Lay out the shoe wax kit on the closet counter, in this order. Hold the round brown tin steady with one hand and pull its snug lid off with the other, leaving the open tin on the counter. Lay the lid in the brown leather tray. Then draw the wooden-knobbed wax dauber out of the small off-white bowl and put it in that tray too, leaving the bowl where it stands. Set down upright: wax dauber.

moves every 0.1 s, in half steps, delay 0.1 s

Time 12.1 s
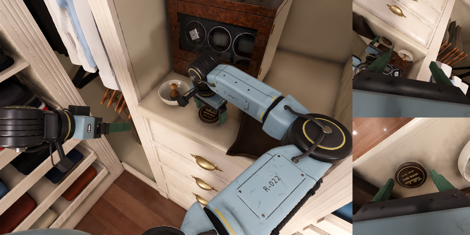C550 R519637366513598511434500575096e556585300 L450608336548570553413528541102e349570306

R498500500500498500460
R500500500500500502460
R500500500500500500490
R500500500500500500490
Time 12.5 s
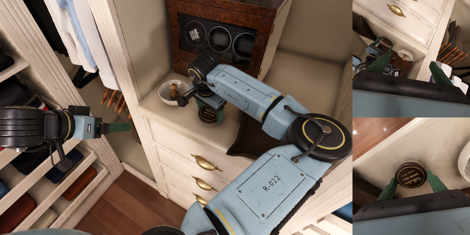C550 R519637366513598512433500575077e556585300 L450608336548570553413528541102e349570306

R500500500500500500490
hold
hold
hold
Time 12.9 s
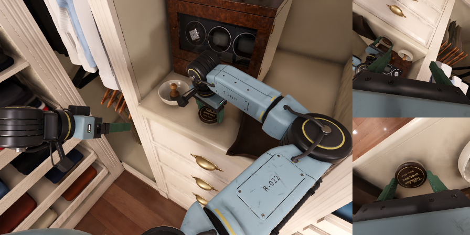C550 R519637366513598512433500574077e556585300 L450608336548570553413528541102e349570306

hold
R500484500 L507504509508506497500
R498468500 L515510520517512492500
R494452501500496500500 L522518534528518485500
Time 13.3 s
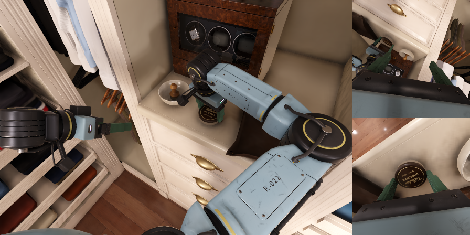C550 R519634366513598512433500574077e556584300 L452609338552565555416528547102e348573306

R486448500500490500500 L529522543536524480500
R472458499500480500500 L533524544542528479500
R460474499500470500500 L533524544544530479500
R452484500500464500500e488488516 L533524542542530477500e493606489
